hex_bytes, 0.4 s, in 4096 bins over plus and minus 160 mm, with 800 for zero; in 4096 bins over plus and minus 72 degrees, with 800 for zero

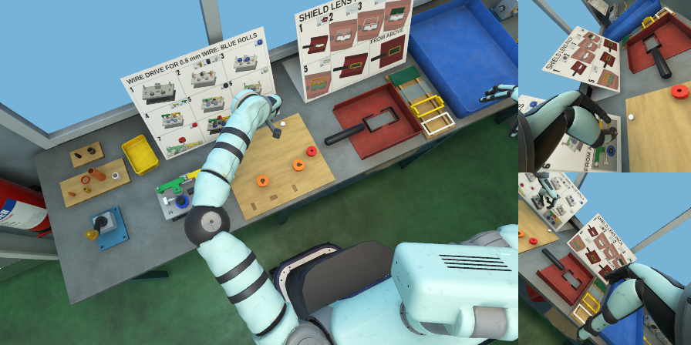R 544 620 334, 0 100 0, -42 0 91, 81, tips 13 -10 103, 18 89 104, 3 89 105. L 41 817 437, 0 100 -1, -51 -1 -86, 3, tips 13 -28 103, 14 -50 103, 5 -36 62. Base. Camera 966, 0 95 31, 100 0 0

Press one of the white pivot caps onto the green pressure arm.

7FA8028028008008000008008008008008008008008008008B4578AE3805807783DD97F78428157F47B581D800800800800800800
